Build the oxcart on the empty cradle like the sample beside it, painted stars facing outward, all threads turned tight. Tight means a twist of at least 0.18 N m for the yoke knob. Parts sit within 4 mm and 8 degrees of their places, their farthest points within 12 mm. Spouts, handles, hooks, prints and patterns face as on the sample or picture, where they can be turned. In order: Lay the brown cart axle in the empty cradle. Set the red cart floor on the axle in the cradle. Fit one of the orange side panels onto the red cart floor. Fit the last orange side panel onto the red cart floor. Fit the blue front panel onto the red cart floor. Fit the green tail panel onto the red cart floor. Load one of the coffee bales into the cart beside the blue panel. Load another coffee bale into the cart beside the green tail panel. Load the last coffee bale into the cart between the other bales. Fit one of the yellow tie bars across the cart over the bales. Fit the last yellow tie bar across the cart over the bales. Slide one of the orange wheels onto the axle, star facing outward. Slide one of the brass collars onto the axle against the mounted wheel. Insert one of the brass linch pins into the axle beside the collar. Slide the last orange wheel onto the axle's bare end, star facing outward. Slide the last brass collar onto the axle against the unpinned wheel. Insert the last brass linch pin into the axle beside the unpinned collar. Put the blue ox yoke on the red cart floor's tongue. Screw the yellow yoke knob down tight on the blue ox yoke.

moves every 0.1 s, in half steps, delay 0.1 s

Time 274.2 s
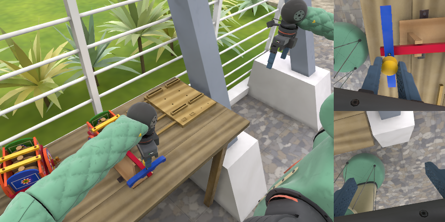C543 R618636475500600500574500568110e734627474 L481674373500600500457500590024e428606259

hold
hold
L500514497
L500532497
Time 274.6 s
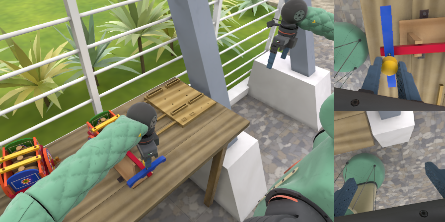C543 R618636475500600500574500568110e734627474 L481674373500600500457500590024e428606259

L500532497
L500524497
L500518497
L500516497
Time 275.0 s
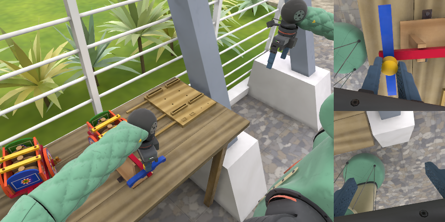C543 R617636475500600500574500568110e734627474 L481680373500600500458500591024e427609260

hold
hold
hold
hold
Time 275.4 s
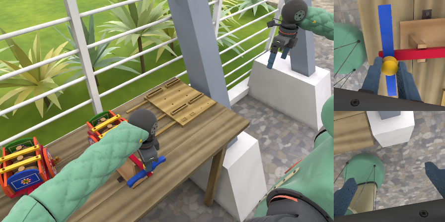C543 R618636475500600500574500568110e734627474 L481680373500600500458500591024e427609260

L500506497
L500496497
L500486497
L503476497e503482505
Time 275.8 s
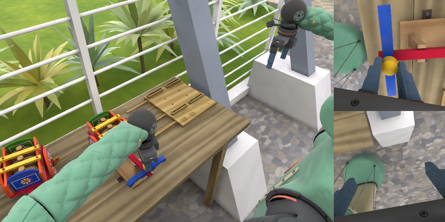C543 R617636475500600500574500568110e734627474 L480680373500600500457500591024e427609260

L503480497e504482508
Le499496507
hold
hold
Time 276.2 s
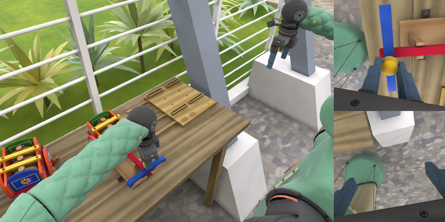C543 R618636475500600500574500568110e734627474 L481677373500600500457500591024e427607259

hold
L501498496
hold
L500498494
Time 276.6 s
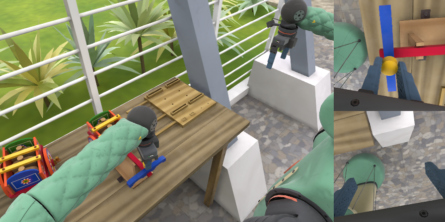C543 R617636475500600500574500568110e734627474 L481677373500600500457500591024e427607259

hold
hold
hold
L501504498
L501510498
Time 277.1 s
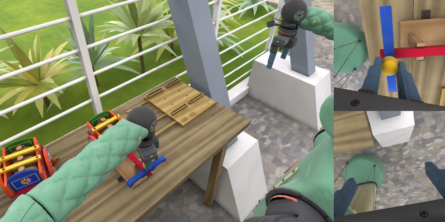C543 R618636475500600500574500568110e734627474 L481677372500600500457500590024e427607259

L501516498
L500518497
L500516497
L501516498
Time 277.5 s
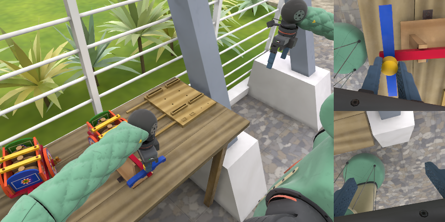C543 R618636475500600500574500568110e734627474 L481681372500600500457500591024e427609260

hold
hold
hold
hold
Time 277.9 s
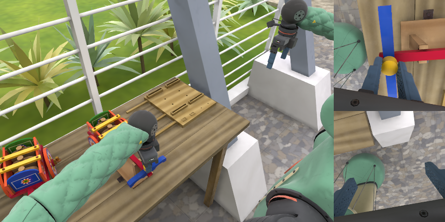C543 R618636475500600500574500568110e734627474 L481681373500600500457500590024e427609260

hold
L500508497500516500500
L500508497500538500500
L500508497500566500500e498504509
L500508497500592500500e498504509
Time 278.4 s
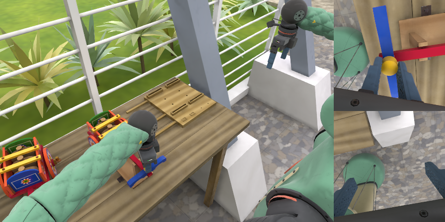C543 R618636475500600500574500568110e734627474 L481681373500600500470500595024e427610260

L500508497500604500500e496508505
L500508497500606500500e496510507
L500508497502604501500e498510509
L500508497502608501500e496512505
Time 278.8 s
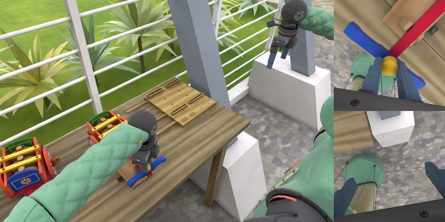C543 R618636475500600500574500568110e734627474 L481681373500600500541500591024e427610260

L500508497500606500500e497512510
L500508497500606500500e496510507
L500508497500606500500e496510507
L500508497500606500500e496508505
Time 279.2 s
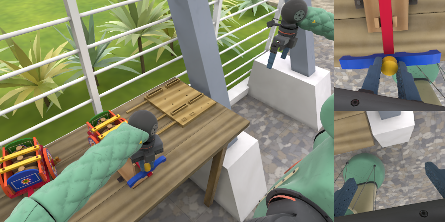C543 R618636475500600500574500568110e734627474 L481681373500600500594500534024e426612260

L500508497500604500500e496510505
L500508497500606500500e496512507
L500508497500606500500e495514503
L500508497500604500500e496508505
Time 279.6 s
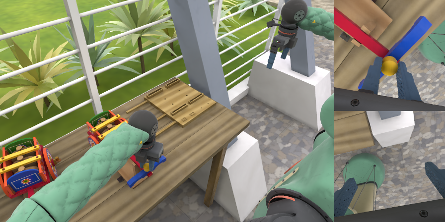C543 R618636475500600500574500568110e734627474 L481681373500600500590500457024e426613260

L500508497500606500500e496510505
L498508499500608500500e496510507
L498508499500606500500e496510507
L498508499500606500500e496510507
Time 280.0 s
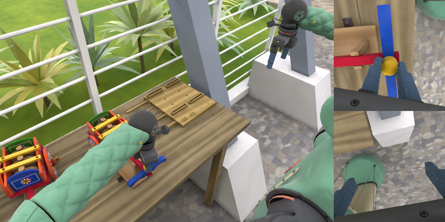C543 R618636475500600500574500568110e734627474 L481681373500600500533500405024e426614260

L498508499500604500500e496510505
L498508499500606500500e496510505
L498508499500604500500e498508509
L498508499500604500500e498508509
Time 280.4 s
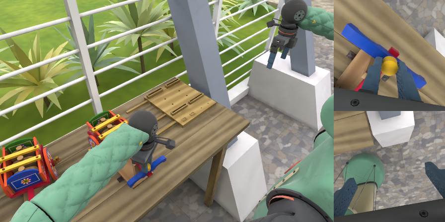C543 R618636475500600500574500568110e734627474 L481681373500600500455500411024e426616260

L498508499500604500500e496510505
L498506499500602500500e496512505
L498506499500576500500
L498506499500552500500
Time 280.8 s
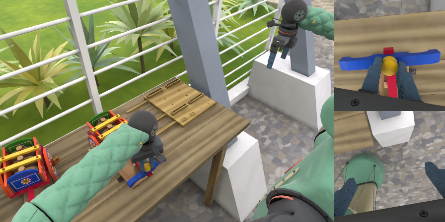C543 R618636475500600500574500568110e734627474 L481682373500600500406500467024e425617260

L498506499500526500500
L498506499500510500500
hold
hold
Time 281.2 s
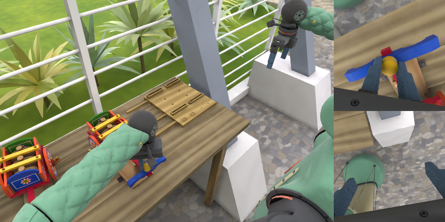C543 R618636475500600500574500568110e734627474 L481682373500600500400500491024e425618260

L498506499500500500514
hold
hold
hold
